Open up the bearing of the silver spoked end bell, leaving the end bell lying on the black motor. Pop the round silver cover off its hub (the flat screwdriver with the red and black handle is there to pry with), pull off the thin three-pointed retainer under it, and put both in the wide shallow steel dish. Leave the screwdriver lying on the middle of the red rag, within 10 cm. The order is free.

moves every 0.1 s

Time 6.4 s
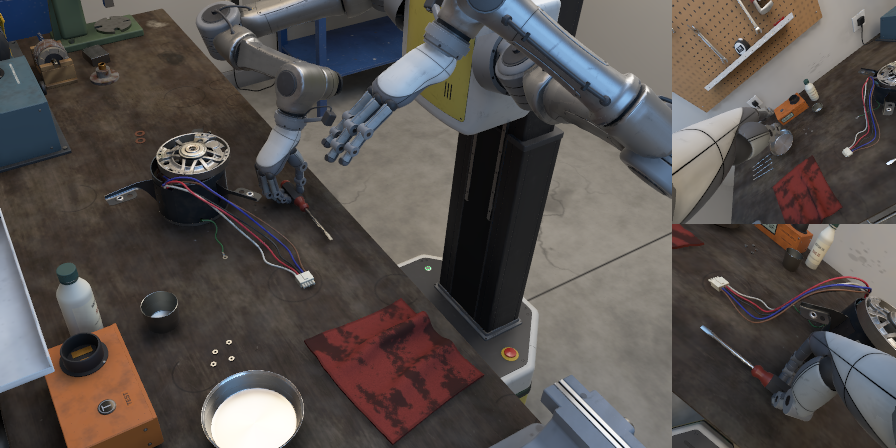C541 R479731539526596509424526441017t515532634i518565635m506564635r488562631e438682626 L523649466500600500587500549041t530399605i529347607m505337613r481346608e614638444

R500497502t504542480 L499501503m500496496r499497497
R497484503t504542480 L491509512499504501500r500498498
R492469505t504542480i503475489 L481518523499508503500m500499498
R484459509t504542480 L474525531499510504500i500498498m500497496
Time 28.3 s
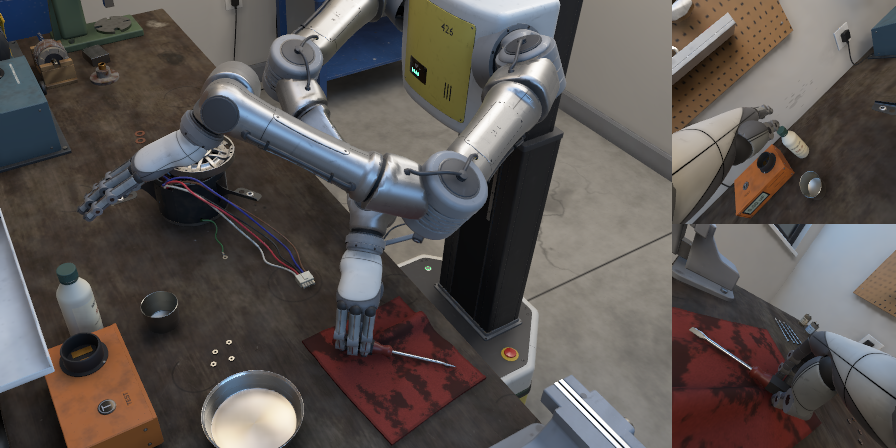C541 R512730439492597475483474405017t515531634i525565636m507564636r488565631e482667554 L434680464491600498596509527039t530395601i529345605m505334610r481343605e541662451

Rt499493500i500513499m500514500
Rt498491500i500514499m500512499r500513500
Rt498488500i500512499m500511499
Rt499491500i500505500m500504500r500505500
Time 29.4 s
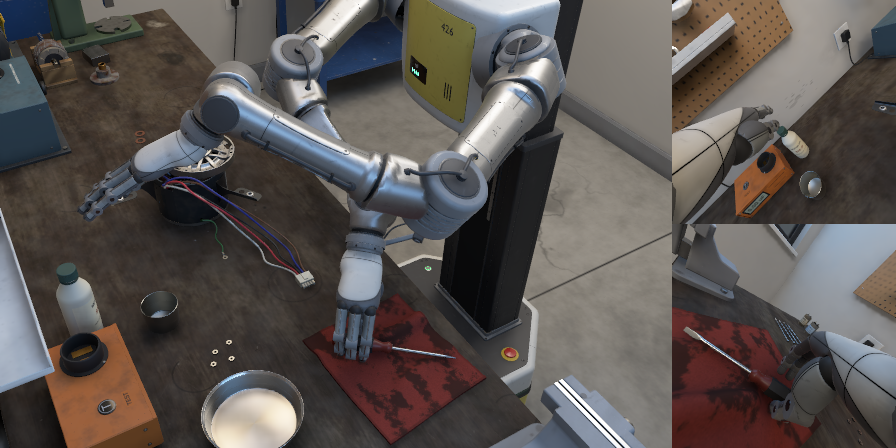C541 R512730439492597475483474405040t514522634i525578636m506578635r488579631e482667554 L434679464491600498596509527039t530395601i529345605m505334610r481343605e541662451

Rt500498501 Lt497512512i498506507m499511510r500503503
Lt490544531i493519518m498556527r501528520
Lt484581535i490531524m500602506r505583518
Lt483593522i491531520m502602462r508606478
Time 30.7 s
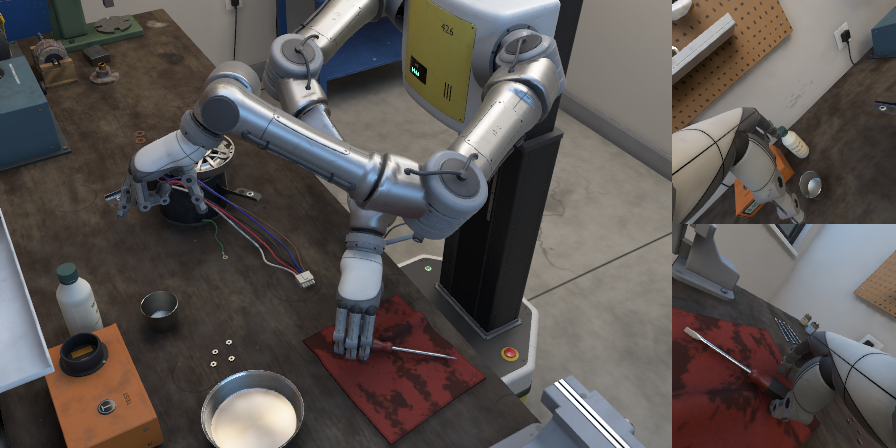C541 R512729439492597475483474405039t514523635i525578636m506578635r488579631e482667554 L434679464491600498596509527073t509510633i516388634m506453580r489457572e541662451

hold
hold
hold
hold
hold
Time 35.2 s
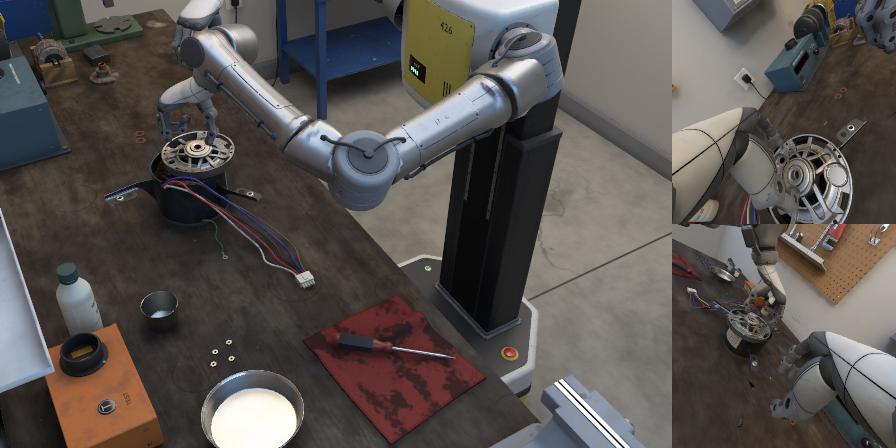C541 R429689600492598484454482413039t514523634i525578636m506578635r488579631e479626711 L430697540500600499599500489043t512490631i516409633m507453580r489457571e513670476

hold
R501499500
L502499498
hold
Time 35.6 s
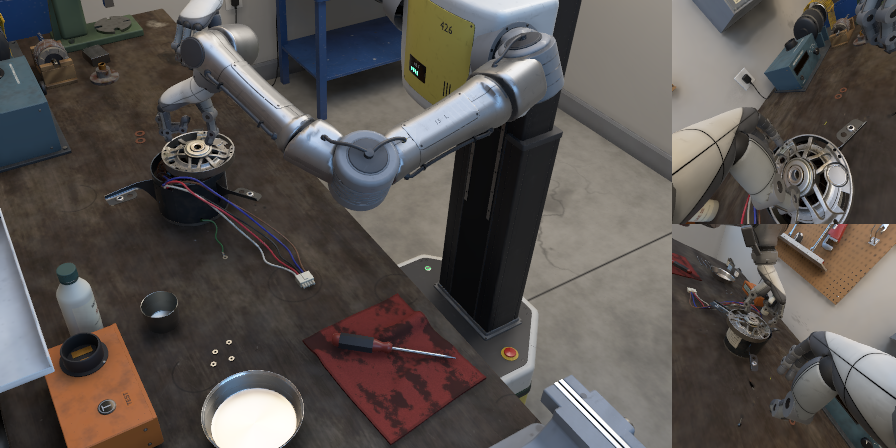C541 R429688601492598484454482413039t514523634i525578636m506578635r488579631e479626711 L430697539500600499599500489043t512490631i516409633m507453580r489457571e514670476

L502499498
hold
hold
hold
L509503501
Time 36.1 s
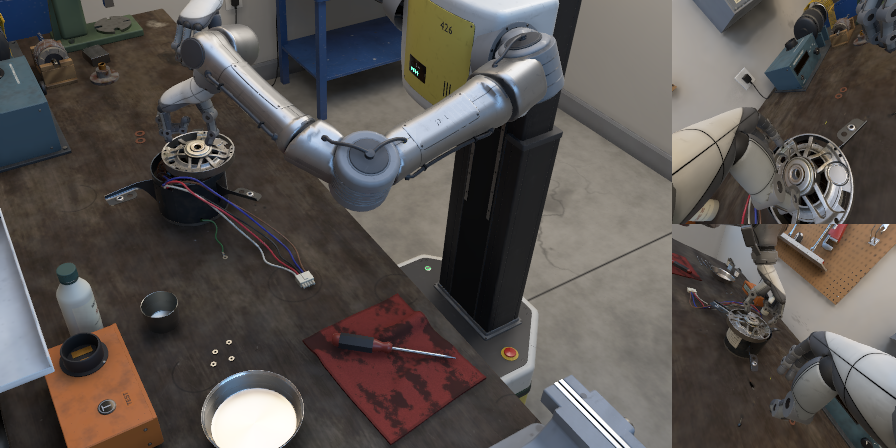C541 R429688601492598484454482413039t514523634i525578636m506578635r488579631e479626711 L430697539500600500599500489043t512490631i516409633m507453580r489457571e514670476

L515508503
L512511502
L505511500
L501509500
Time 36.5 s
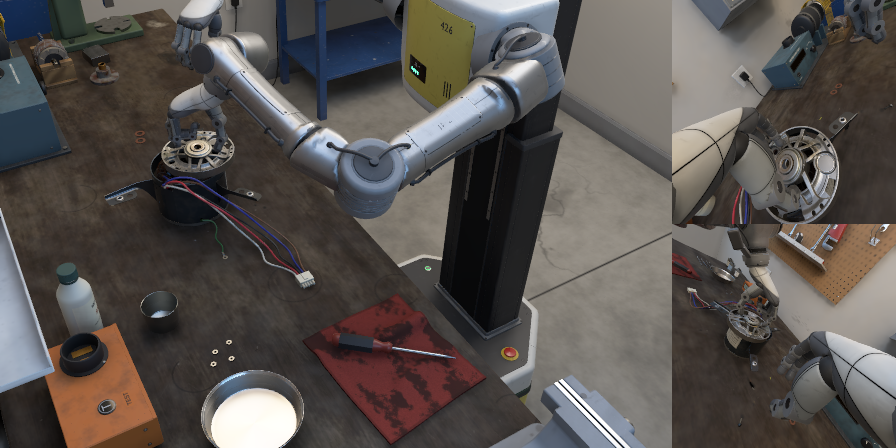C541 R429688601492598484454482413039t514523634i525578636m506578635r488579631e479626711 L434701540499600499599500489043t512490631i516409633m507453580r489457571e516673474

L501506500
hold
hold
Lt500499498i500502498
Lt501496495i500505495
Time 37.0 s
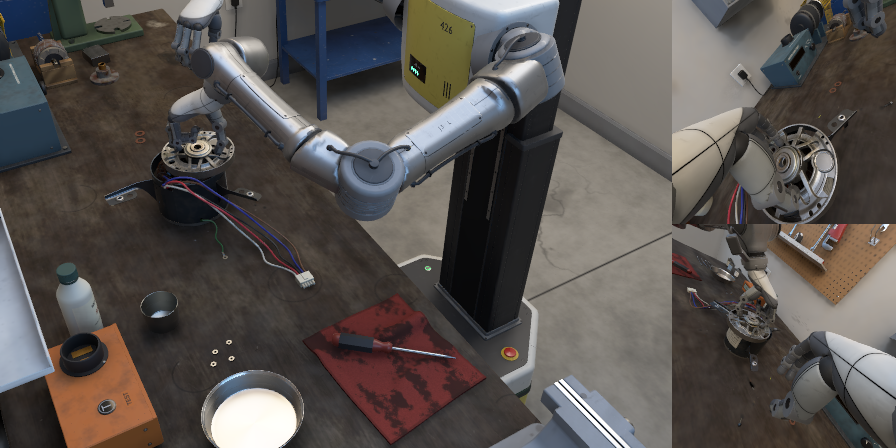C541 R429688601492598484454482413039t514523634i525578636m506578635r488579631e479626711 L434703540500600499599500489042t512489631i516409632m507453580r489457571e516674474

Lt501496495
Lt501495495i500504495
Lt501495496i500504495
Lt501496496i500504496
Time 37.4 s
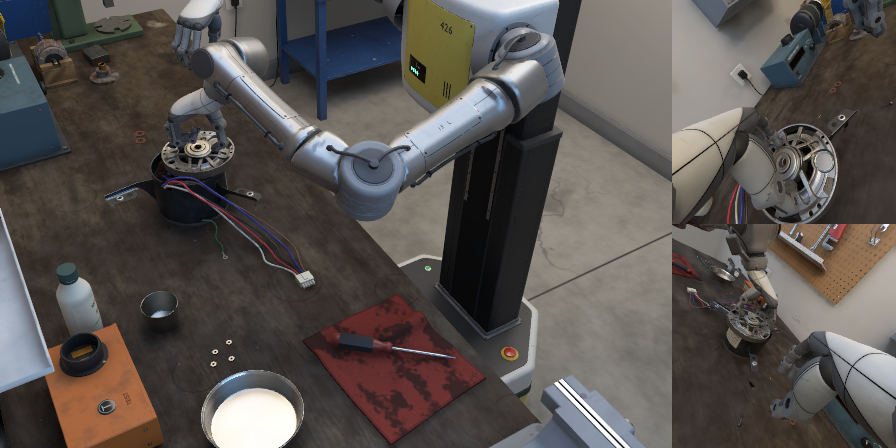C541 R429688601492598484454482413039t514523634i525578636m506578635r488579631e479626711 L434703540500600499599500489033t514484624i516416625m507453580r489457571e516674474

Li501505498
Lt500500501i501505500
Lt499500504i500502500
Lt500496503i500504499m500500497r500500498
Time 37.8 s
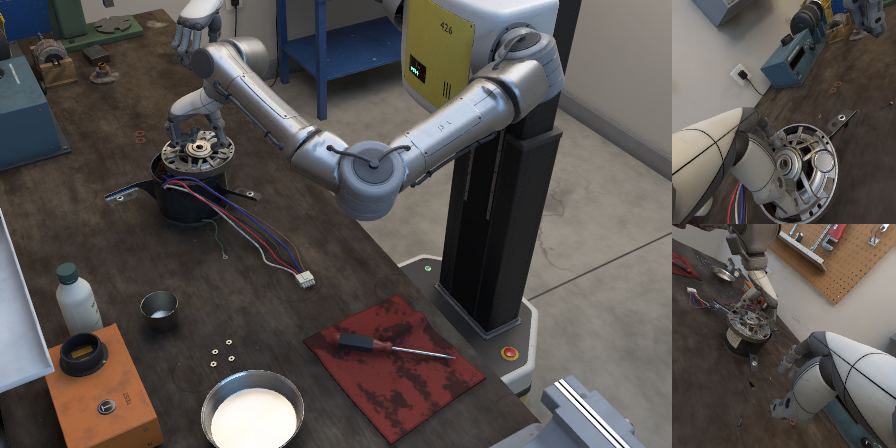C541 R429688601492598484454482413039t514523634i525578636m506578635r488579631e479626711 L434703540500600500599500489031t514483623i517419624m507453580r489457571e516674474

Lt500493501i500504498r500500497
Lt500495500i500502499m500500496r500500497
Lt501492497i501505499m500500497r500500497
Lt501492497i501506499m500500497r500500497
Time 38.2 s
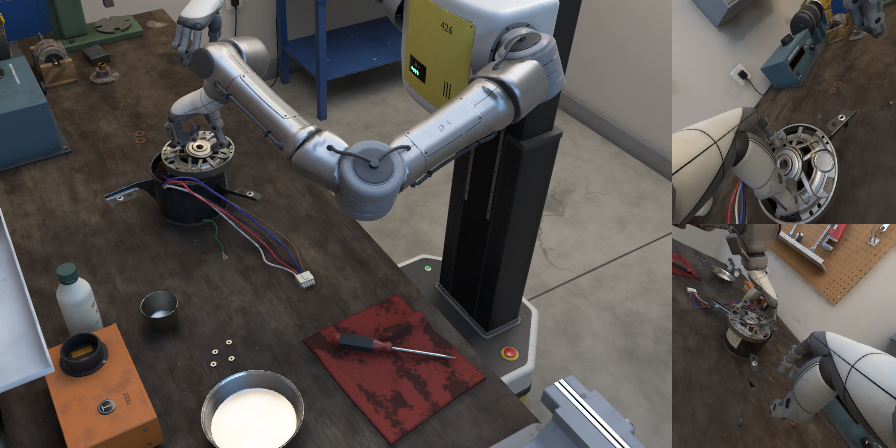C541 R429688601492598484454482413039t514523634i525578636m506578635r488579631e479626711 L434703540500600499599500489030t514482626i517420623m507453576r489456568e516674474

L501500500t501491497i501507499m500500497r500500497
Lt501491498m500500497r500500497
Lt501491498m500500497r500499497
Lt501490498m500500497r500499497
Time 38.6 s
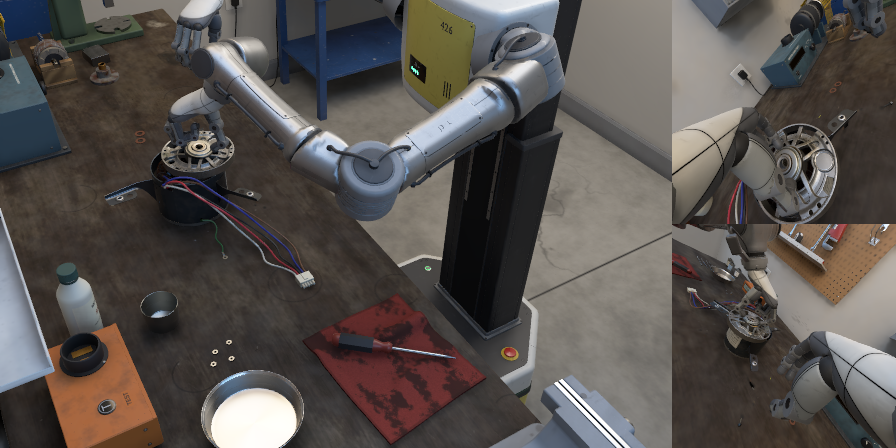C541 R429688601492598484454482413039t514523634i525578636m506578635r488579631e479626711 L434703540500600499599500489030t514482624i517420623m507453572r489456564e516674474

L501497500t501490498m500500497
L501493500t501491498m500500497r500499498
L502488500
L502484499t501492499m500499498r500499499
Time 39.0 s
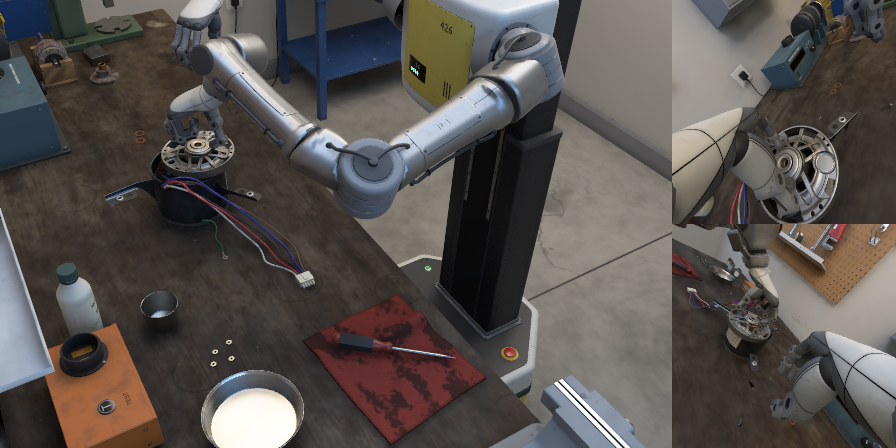C541 R429689601492598484454482413039t514523634i525578636m506578635r488579631e479626711 L434702540500600500599500489029t514481624i517420624m507453569r489455561e515672475

L502482497
L502483496
L502489497
hold
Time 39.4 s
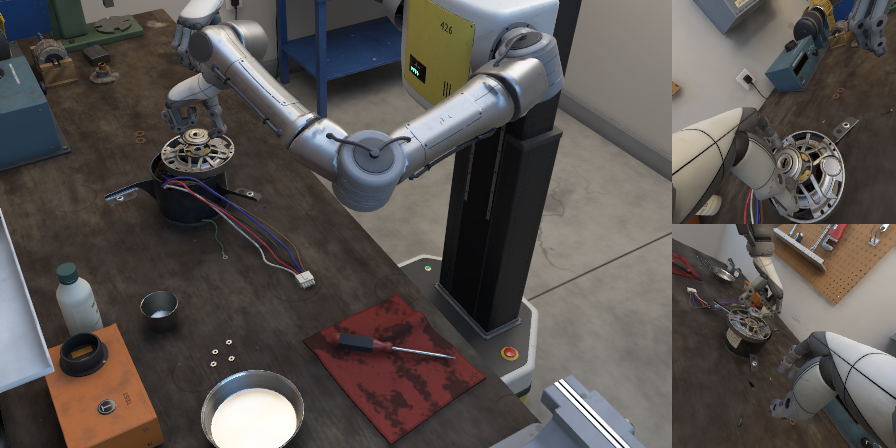C541 R429688601492598484454482413039t514523634i525578636m506578635r488579631e479626711 L434695539500600500599500489029t514481624i517420624m507452568r489454561e515669474

hold
hold
L504497493
L506494484e507502492
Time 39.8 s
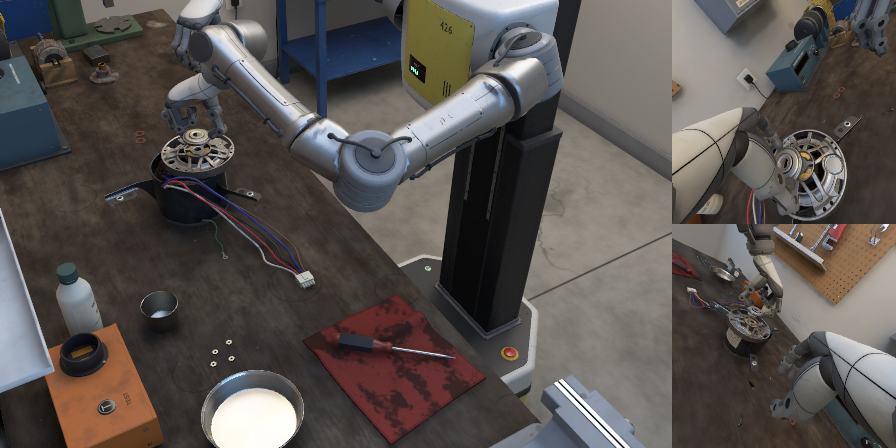C541 R429689601492598484454482413039t514523634i525578636m506578635r488579631e479626711 L434694537500600499599500489029t514481624i517420624m507452568r489454561e516668473

L508494473500499500500e513504486
L510496465500498500500t500492499i501509498r500499499
L512498455500495500500t500492499
L513499449500492500500t500492498
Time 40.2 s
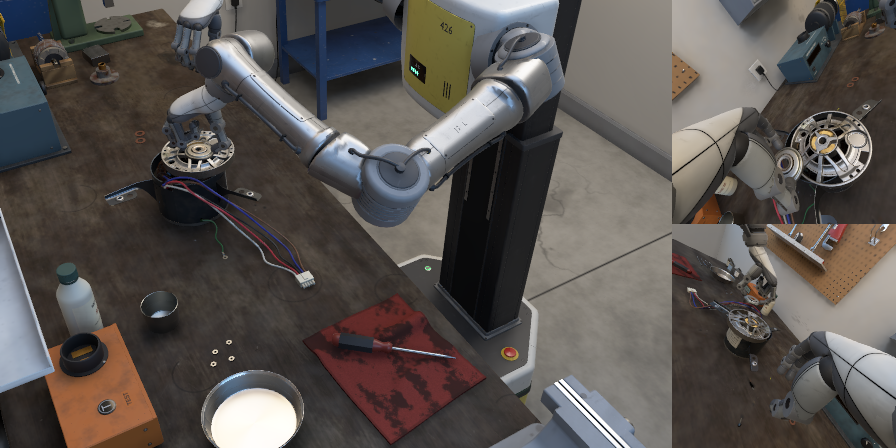C541 R429688601492598484454482413039t514523634i525578636m506578635r488579631e479626711 L438693521499600499600501495029t514482624i517421624m507452568r489453560e523669465

L514501447500489501500
L514503447500487501500e528504479
L514504447499486501500e528505481
L514504447499486501500e527503483
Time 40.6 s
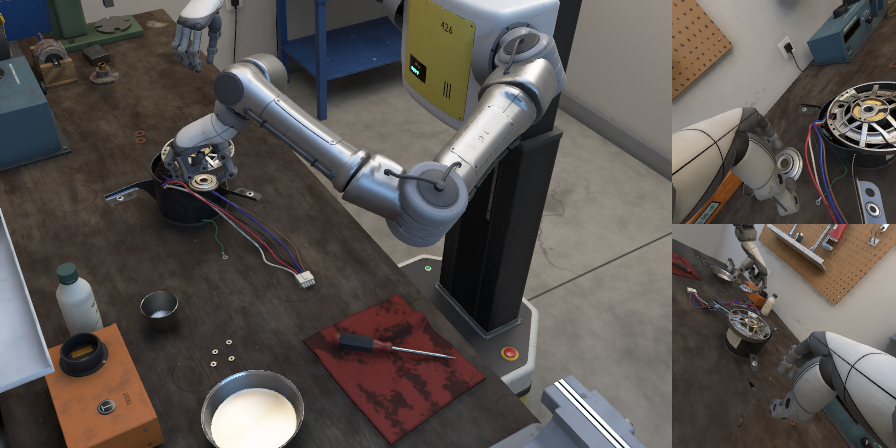C541 R429688601492598484454482413039t514523634i525578636m506578635r488579631e479626711 L443695499498600499599502513029t514482624i517420624m507452568r489453560e536670455

L514504447499486500500
L514505446499485500500
L514505446499485501500
L514504447499486501500
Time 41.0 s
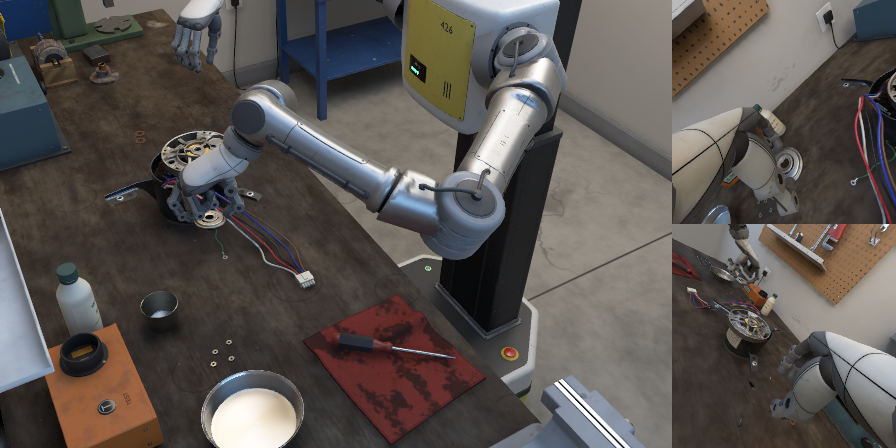C541 R429689601492598484454482413039t514523634i525578636m506578635r488579631e479626711 L449697476497600498594503534029t514482624i517420624m507452568r489453560e548670448

L514504447499486501500e523501490
L514504447499486501500e521503492
L514505447499485501500
L514504447499485501500
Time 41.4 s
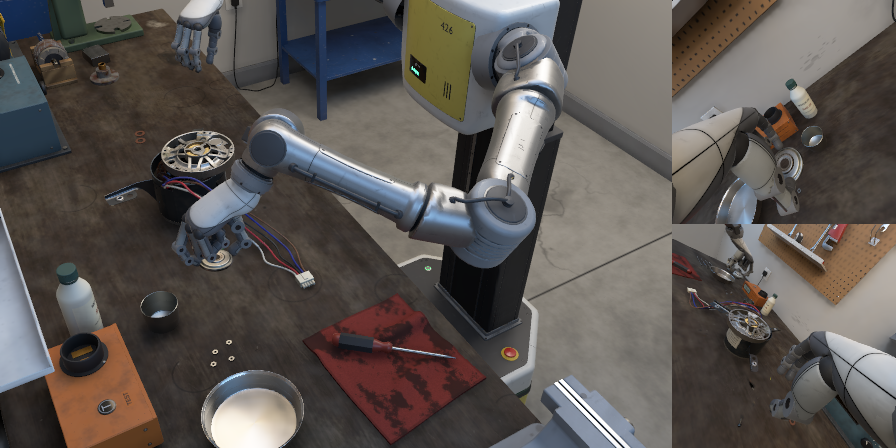C541 R429688601492598484454482413039t514523634i525578636m506578635r488579631e479626711 L453699456496600497586505550029t514482624i517420624m507452568r489453560e558670444

L514505447499485501500
L514504447499486502500
R501499500 L514506448499486502500
L514510448499486501500e510504498
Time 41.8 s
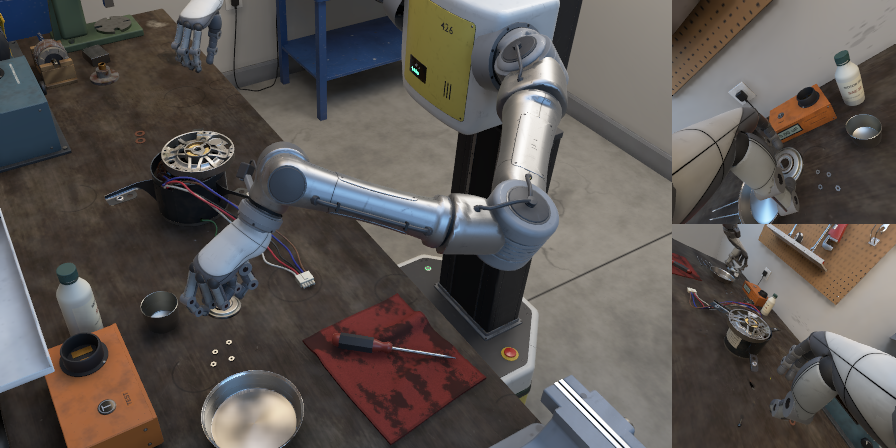C541 R429688600492598484454482413039t514523634i525578636m506578635r488579631e479626711 L459702431495600495572506569029t514482624i517420624m507452568r489453560e566669442

L512516451498487501500e505509500
L512523454498488501500
L511527460499489501500
L510528465499491501500
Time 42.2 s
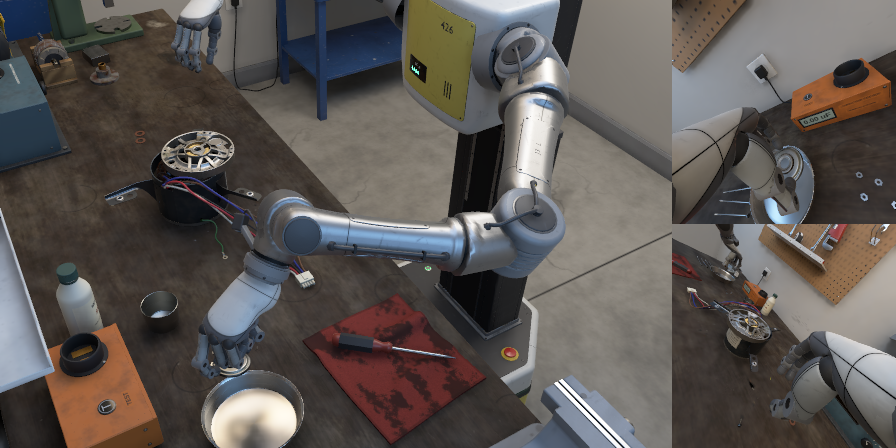C541 R429688600492598484454482413039t514523634i525578636m506578635r488579631e479626711 L464712411496600494559507580029t514482624i517420624m507452568r489453560e569672442

L507525471499493501500
L506521477499494501500
L504512488
L502504497
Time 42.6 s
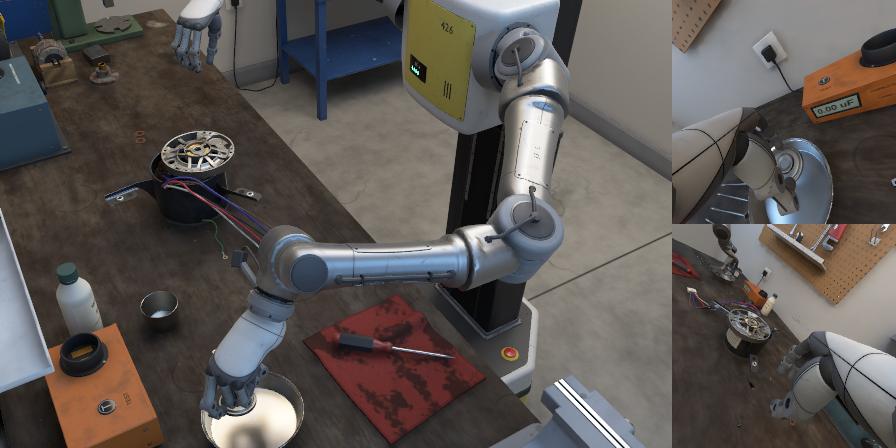C541 R429688600492598484454482413039t514523634i525578636m506578635r488579631e479626711 L466719403495600493553508584029t514482624i517420624m507452568r489453560e569675442

hold
L501498501499499500500
hold
hold
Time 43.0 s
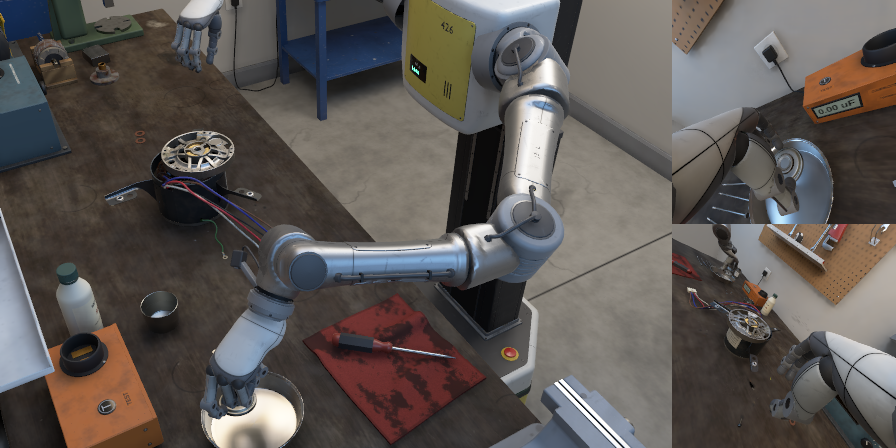C541 R429688600492598484454482413039t514523634i525578636m506578635r488579631e479626711 L466719403495600492553509585029t514482624i517420624m507452568r489453560e569675442

hold
hold
L500499502
hold
hold
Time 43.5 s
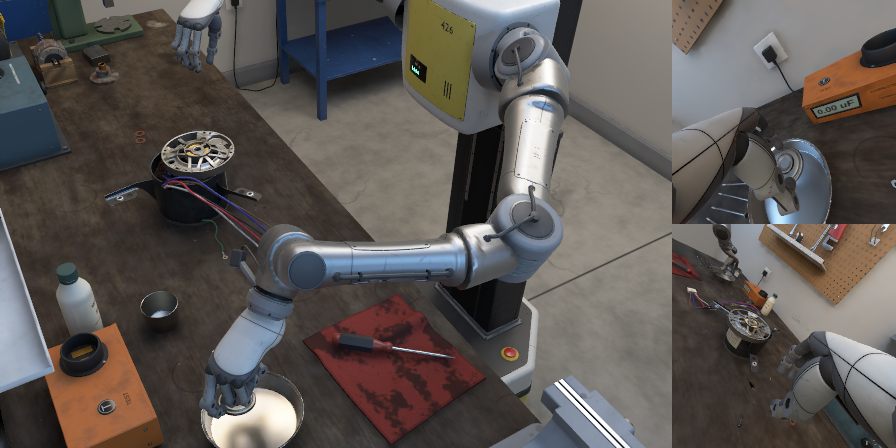C541 R429688600492598484454482413039t514523634i525578636m506578635r488579631e479626711 L466719403495600492553509585029t514482624i517420624m507452568r489453560e569675442

hold
L504508500
L506517499
L505520499
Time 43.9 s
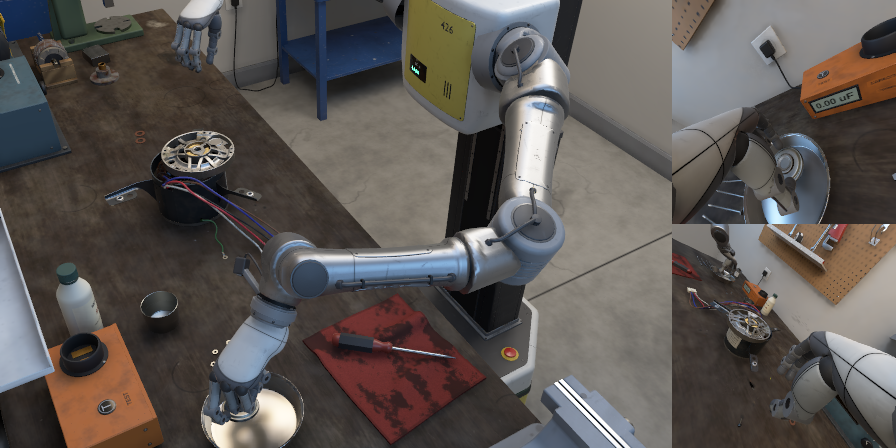C541 R429688600492598484454482413039t514523634i525578636m506578635r488579631e479626711 L467724403496600492553509585029t514482624i517420624m507452568r489453560e570677442

L503517499
L501512500
L501507501
L501503501
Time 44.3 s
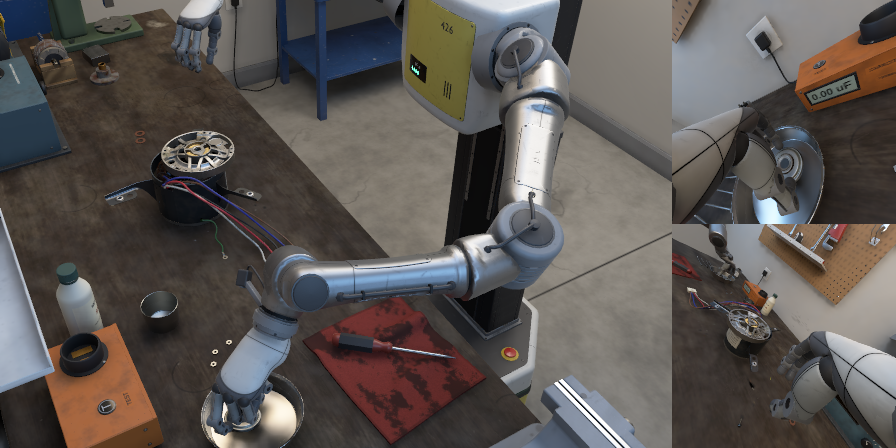C541 R429688600492598484454482413039t514523634i525578636m506578635r488579631e479626711 L467729403496600492553509584029t514482624i517420624m507452568r489453560e570679443

hold
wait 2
L501500501t500496500i500504499
L501501501t500501500i500501500
L501501501t500501501i500499500
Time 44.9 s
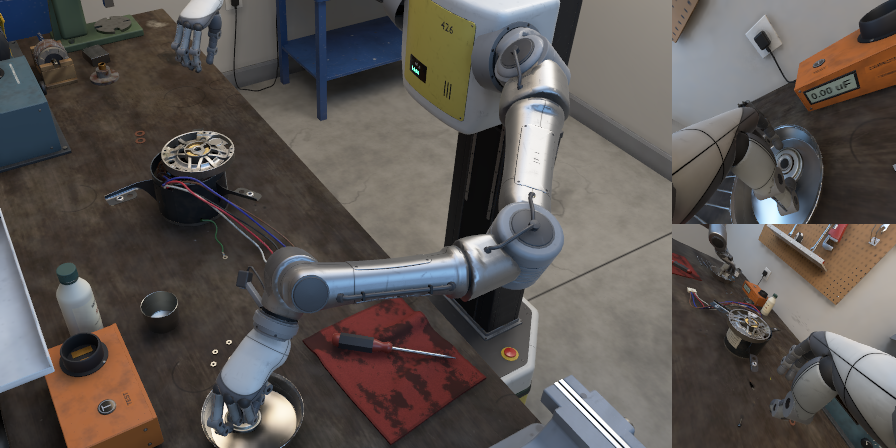C541 R429688600492598484454482413039t514523634i525578636m506578635r488579631e479626711 L467729403495600492553509585030t514482624i517420624m507452568r489453560e570679443

hold
Lt500502502i500498500
Lt499503503i499496501m500501502r500501502
L501499500t499504503i500493504m500501506r500502505
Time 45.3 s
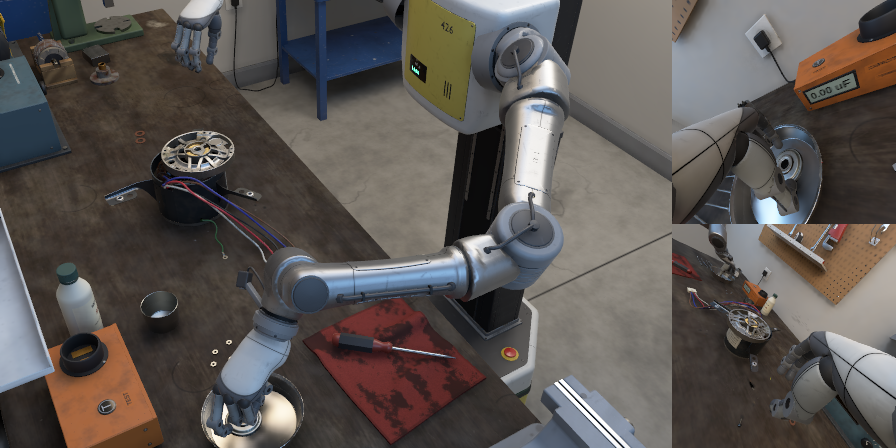C541 R429688600492598484454482413039t514523634i525578636m506578635r488579631e479626711 L467729403495600492553509584032t514483626i516417624m507452569r489454561e570679443

Lt499505503
Lt498507502i500497503
Lt499506501
Rt501508500i501511500m500505502r500501500 Lt499508500r500500501
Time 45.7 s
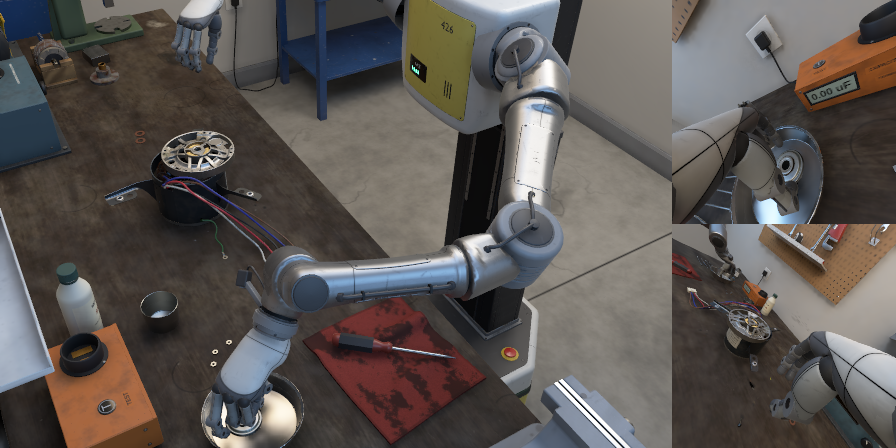C541 R429688601492598484454482413039t514524634i525579636m506578635r488579631e479626711 L467729403495600492553509585036t513485628i516413628m507453574r489455565e570679443

Rt505532497i502536496m500524504r500513502 Lt499508499
Rt511558486i503557485m499561495r498533500 Lt498510499
Rt514570469i503561472m499576477r495563484 Lt498509500
Ri501538476m498559472r493561475 Lt499507500
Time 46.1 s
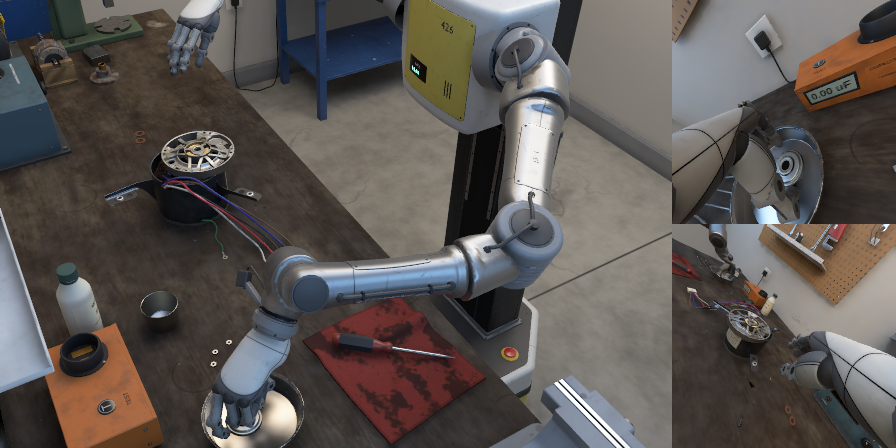C541 R429688600492598484454482413043t526587618i528643617m506648626r485628626e479626711 L467729403495600493553509585044t512492627i516413628m507453574r489455566e570679443

Rt506525481i501519483r495536481
Rt502509491m499510490r498511491
Rt501504495i500504495r499507493
Ri500502498 L501499501t500497500i500502498m500500507r500501506
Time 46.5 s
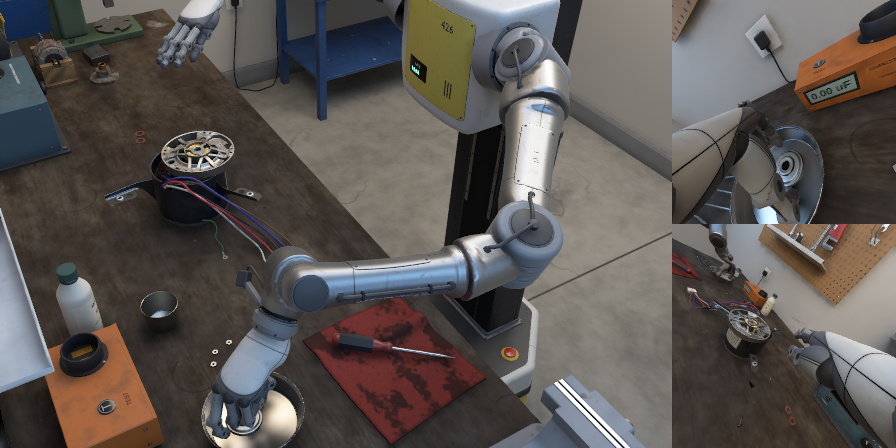C541 R429688600492598484454482413040t530603602i529654605m504666610r481653608e479626711 L467729403496600493553509585045t512494626i516413628m507453574r489455566e570679443

L501484501t502487496i500505495
L501465503t503483496i501508496e499490498
L499451510t503484496i501509497e497482497
L497448519i501510499e493480498
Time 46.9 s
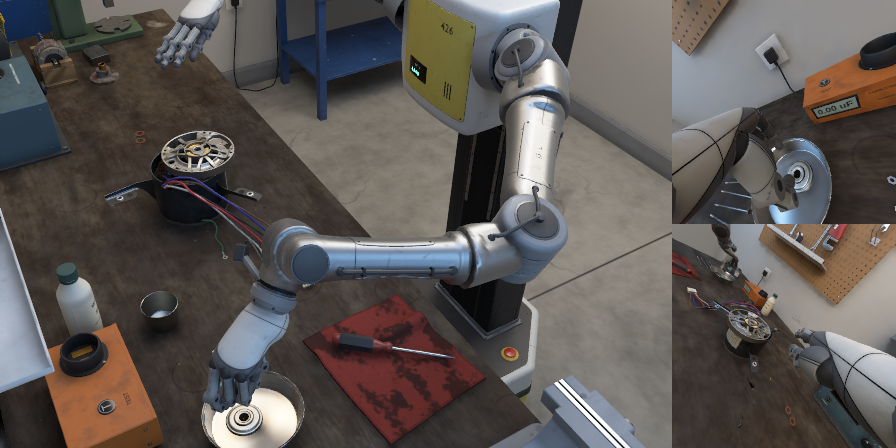C541 R429688600492598484454482413040t530604601i529655605m504666610r481656606e479626711 L467715406495600492553509585023t515477623i517422623m507453580r489456571e570675442

L494452529i501505500
R500500500 L491458537t500498500i500504500
R496502496500494500500 L489462542t500497500i500502500
R493504491500488500500 L489464545501501500500t500502501i500501500
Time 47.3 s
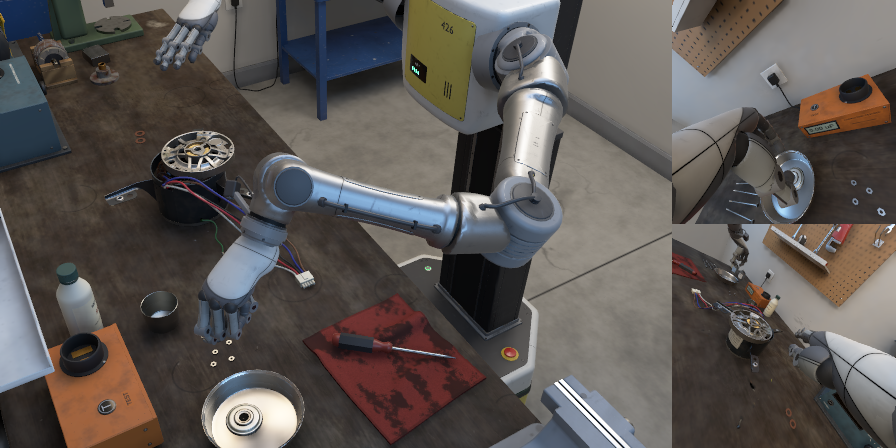C541 R428689599493598484459482410040t530604601i529655605m504666610r481656606e478625710 L463697421495600492553510585017t516473622i518427623m507453580r489456571e566667442

R490506487499484500500 L488471549501502499500t500500499i501504499m500500499r500500499
R488507486499482500500 L488478552501504499500t500499500i500501500m500501500r500501500
R487507486499482500500 L487487554501505499500e475500508
R488506485499482500500 L487494555501506499500t500495499i500503499m500500499r500500499
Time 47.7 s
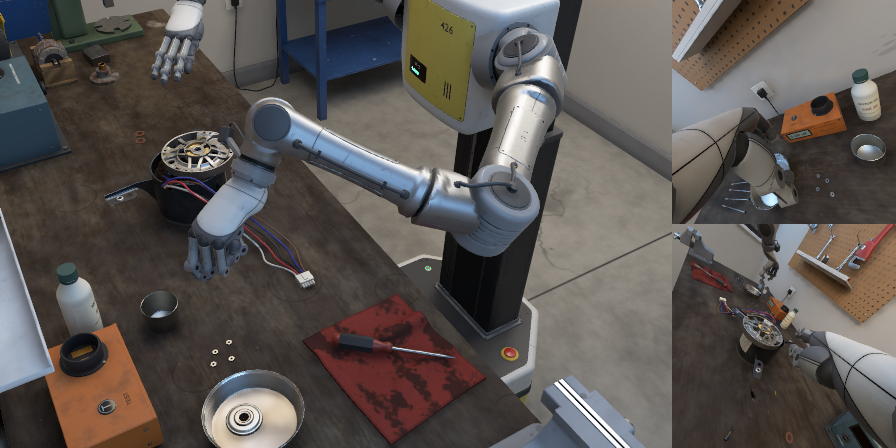C541 R423693593497598481483481403040t530604601i529655605m504666610r481656606e469620701 L457690443495600493557509581016t516473622i518428623m507453580r489457571e558663444

R489506484499481500500 L486499556501507498500t500499500i500499500m500499500r500499500
R490506484499481500500 L486500556502508498500t500498500
R490507484499481500500 L486500556502508499500m500500501r500500501
R489507484499481500500 L487499555501508499500e469505516
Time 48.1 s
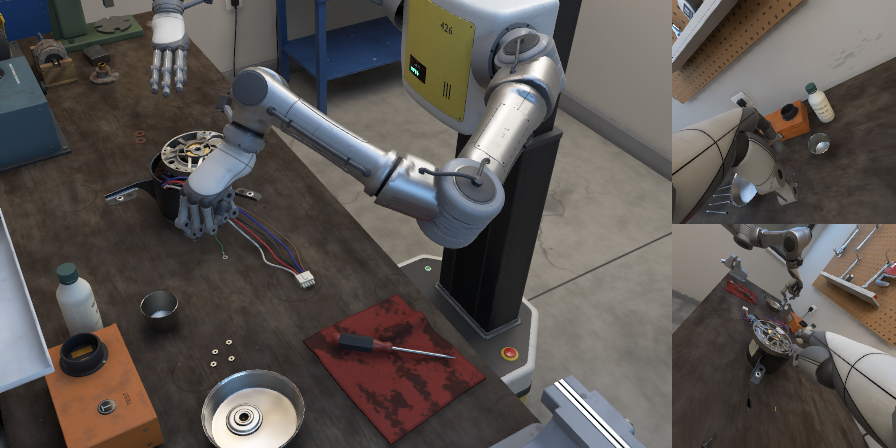C541 R418696586503598480511480403040t530604601i529655605m504666610r481656606e459622690 L451690466496600495566507575014t516471622i518428623m507453580r489456571e547664448

R489507484499481500500 L487499555501507499500
R489507484499481500500 L487500556502507499500e469497518
R489508484499481500500e474526469 L487500556502508499500e471489518
R490510483499482500500e475531469 L488500555501508499500
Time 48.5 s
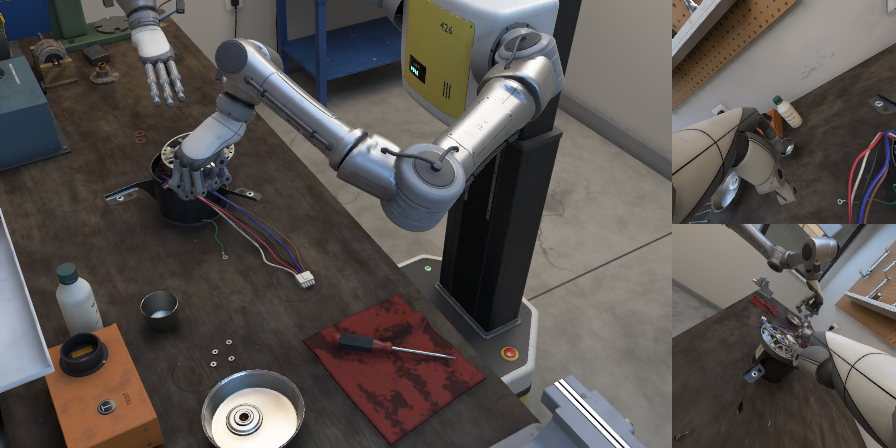C541 R413699579509597480538478410040t530604601i529655605m504666610r481656606e448630678 L445690490497600496574504567014t516470622i518428623m507453580r489456572e534662456

R494517483500485500500e478534471 L487500554501507499500
R498522482500488500500e482530472 L487500554501507499500
R502524484500493500500 L487500554501508499500e470489527
R505522487500497501500 L488501555502507500500e472485528
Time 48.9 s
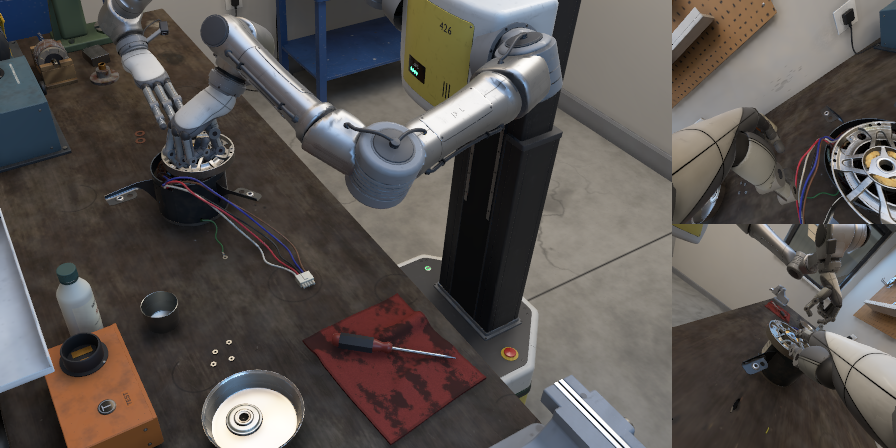C541 R412709572512597481551477417040t530604601i529655605m504666610r481656605e441641668 L439691513499600497581503559014t516470622i518428623m507453580r489456572e521660466

R505519493500499501500 L489503554502506500500e473493529
R503516498 L489507551501506500500e474504531
R502516500 L490512544501504500500e478508528
R501515499 L491515536501502500500e482509525
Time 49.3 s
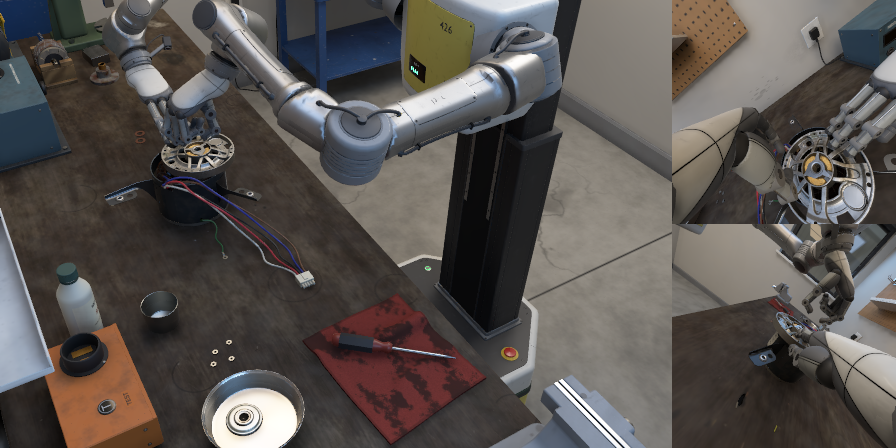C541 R412716571512597481551477417040t530604601i529655605m504666610r481658604e440645666 L434695534499600499584501554014t516470622i518428623m507453580r489456572e511658479

R502515499 L494516528e486512522
R502516499e497519498 L496513520e490510516
R502519500m501497503 L499507511
R502522500
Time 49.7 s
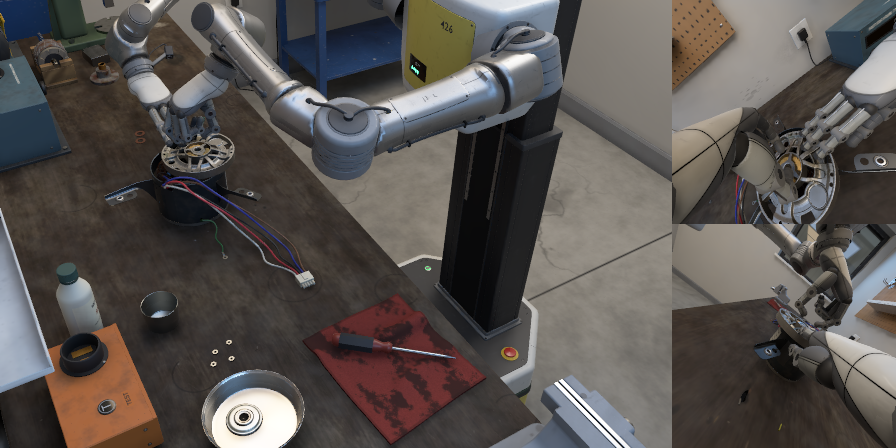C541 R412720571513596477551473418044t530604601i528658600m503671604r482663597e440651667 L432700541499600499585501553014t516470622i518428623m507453580r489456572e506662485

R501518499i501497504m502496506r498493510
Ri501496505m502495507r498491512 L500500498
Ri501495507m502493509
Ri501493509m502490512r498489514
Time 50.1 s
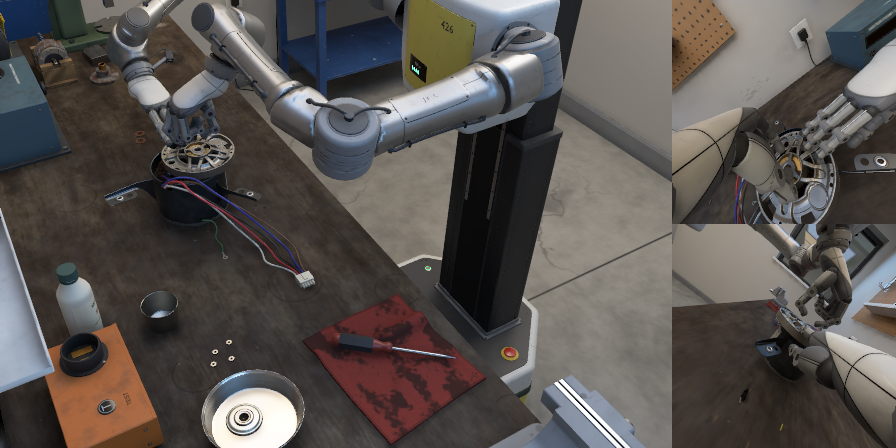C541 R412721571514595474551470419046t530604601i529661596m504672602r482665594e440654667 L432700541499600499585501553014t516470622i518428623m507453580r489456572e506662486

Ri501493510m502491511r497488516
Ri501491511m502490512r497486517
Ri500491511m502490513r497485518 L500500498
Ri500489513m502489513r497484518 L500500497
Ri500488514m502489513
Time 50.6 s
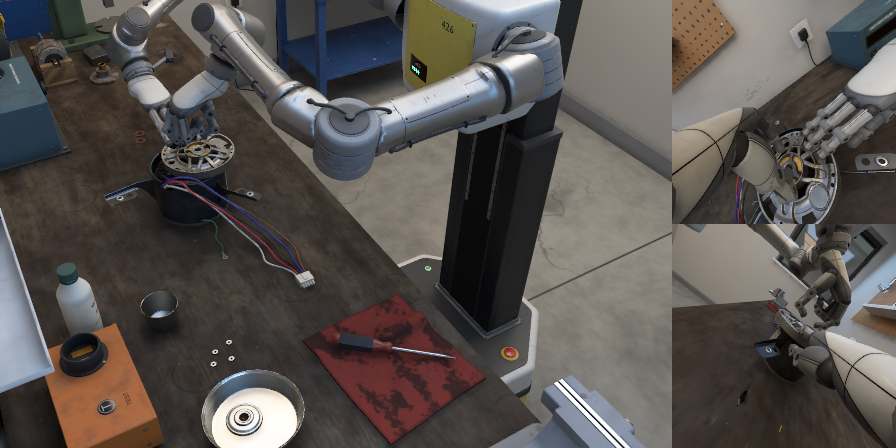C541 R413721570514595473551469419044t530604601i529658600m504670605r482663597e440654667 L432700541499600499585501553014t516470622i518428623m507453580r489456572e506662485

Ri500488514m502487515r497484517
Ri501489512m503486515r497482518
Ri501488513m503485516r496482518
Rr496482518 L500502499
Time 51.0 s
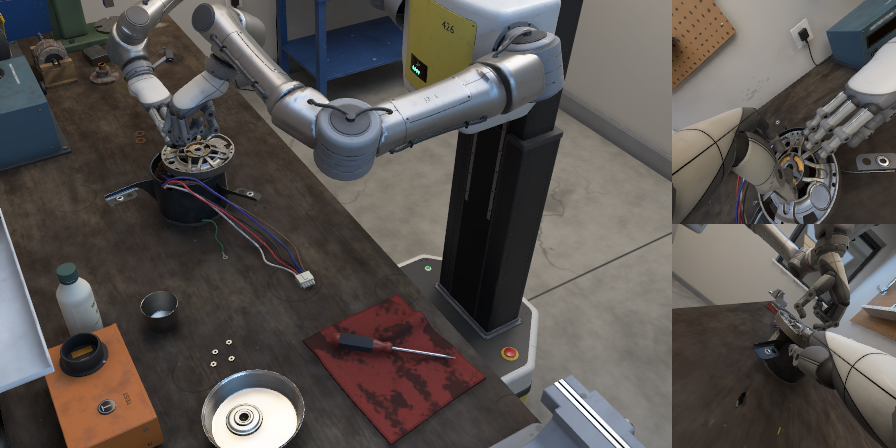C541 R413720570514595472551469420042t530604601i529656603m504668608r482660600e440654667 L432700541499600499585501553014t516470622i518428623m507453580r489456572e506662485

Ri501488512m503485515r496482517 L502504497500501500500
Rr496481518 L503506496
Rm504485515 L502506497
Rr496480519 L500505500
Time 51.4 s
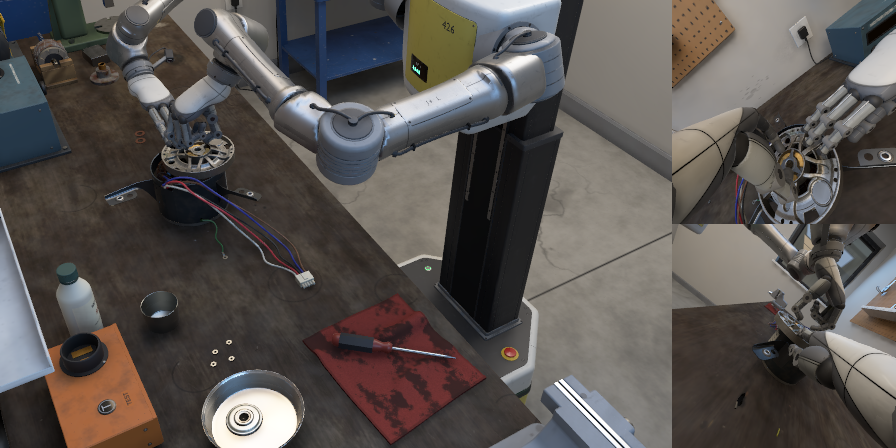C541 R413720570514595472551468420040t530604601i529655605m504667609r482659602e440654667 L433702540499600499585501552014t516470622i518428623m507453580r489456572e507663484

Rm504485515r495479519
Rr495479520
Rm504485515
Rm505485514r495478520
Ri501490510m505485514r495476521
Rr495475522
Ri501491510m505485514 L499500500
Ri501491509r495475522
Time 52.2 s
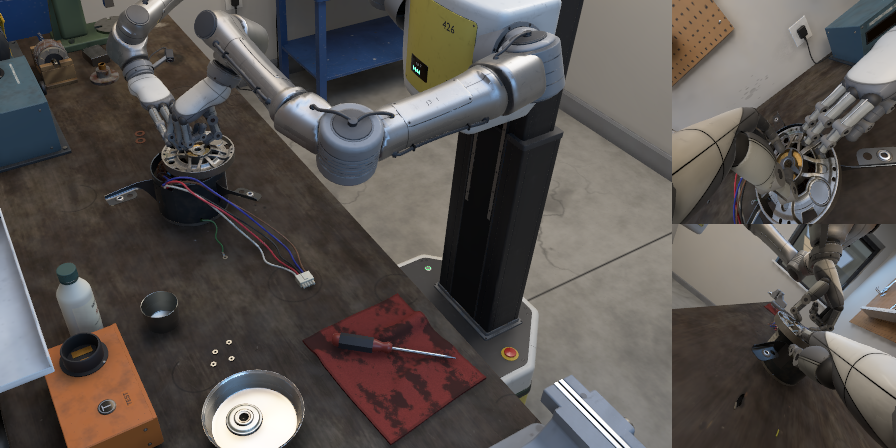C541 R413720570514595471551468420039t530604601i529654606m504666610r482658603e440654667 L433702540499600499585501552014t516470622i518428623m507453580r489456572e507663484

Ri501492509r495475521 L499501500
Ri501492508m506485513
Rr495475521
Ri501492508m506486513r495474521
Rm506485514 L499501500
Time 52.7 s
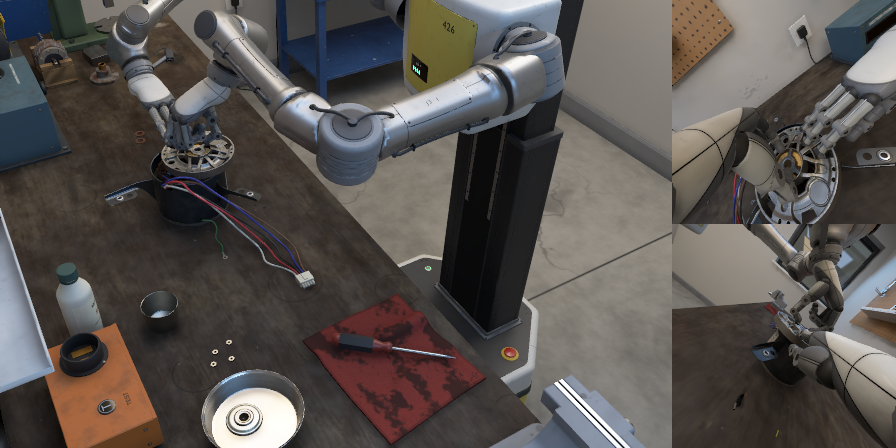C541 R413719570514595471551468420039t530604601i529654606m504665611r482657604e440654667 L433702540499600499585501552014t516470622i518428623m507453580r489456572e507663484

Rm506486513r495474521 L499503500
Rm507486514 L499504500
Ri502493506r494473521 L499504499
Ri502494506m507486513 L499503499
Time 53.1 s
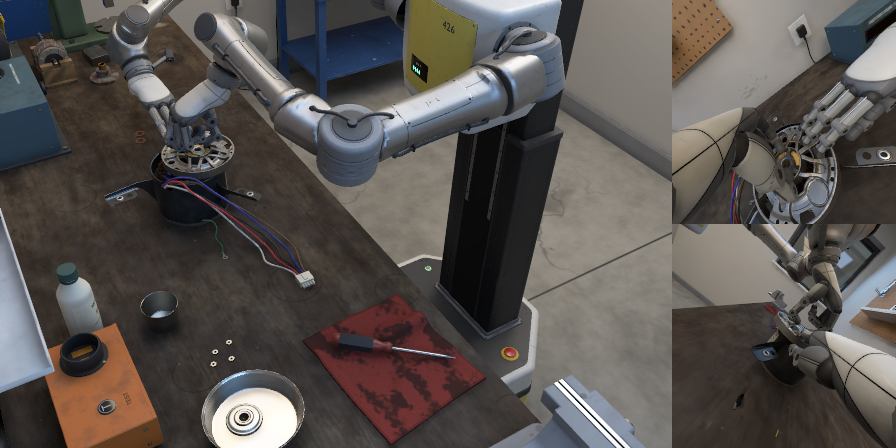C541 R413719570514595471551468420039t530604601i529653606m504665611r481657604e440654667 L433703540499600499585501552014t516471622i518428623m507453580r489456572e507664484

L500504499
Rm507487512r494473522
Ri502495505
Rm508487512 Lt500501501
Ri502495505r494472522 Li499500501
hold
Ri501496505r494471523 Li500504501
hold
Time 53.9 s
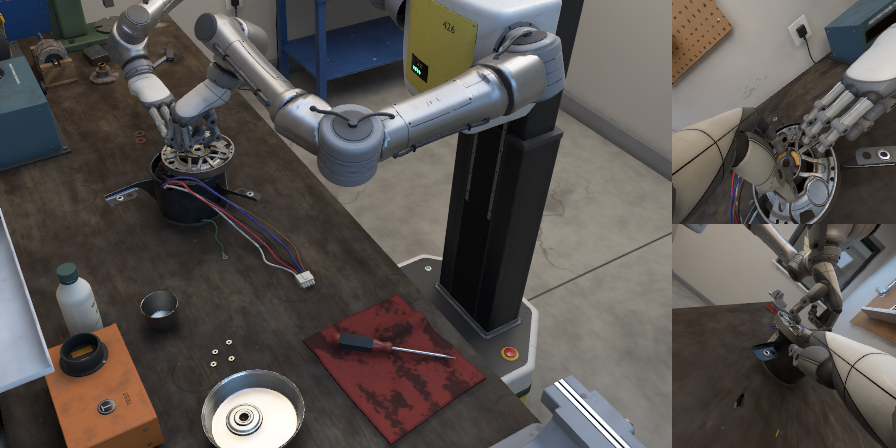C541 R413719570514595471551468420040t530604601i529654605m504665610r481658604e440654667 L433704540499600499585501552013t516470622i518430624m507453580r489456572e507664484

Ri501496505m509487513 Li501505500
Ri502496504 Li501505500
Rm509487512r494471523 Li500503500
Rm509487512 Lt500498500i500503499m500500499r500500499
R500519504i501496504m509488511 Lt501494499i501506497m500500497r500500497
